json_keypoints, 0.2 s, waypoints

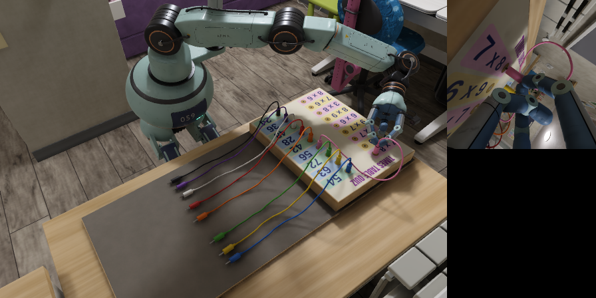R 594 292 83, 48 -79 -37, 18 -33 93, 14, tips 0 29 103, 5 6 144, -7 5 144. Base. Camera 948 -387 780, -61 34 -72, 54 84 -7
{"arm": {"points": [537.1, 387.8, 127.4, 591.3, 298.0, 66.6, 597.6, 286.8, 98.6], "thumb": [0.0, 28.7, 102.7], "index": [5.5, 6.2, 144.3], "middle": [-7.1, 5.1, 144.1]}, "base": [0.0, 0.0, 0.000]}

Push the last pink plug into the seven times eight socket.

{"arm": {"points": [536.1, 388.6, 116.9, 591.5, 296.6, 62.3, 595.2, 290.0, 80.8], "thumb": [0.0, 28.4, 101.9], "index": [-3.8, -0.2, 138.4], "middle": [3.7, -2.3, 136.7]}, "base": [0.0, -0.1, 0.000]}
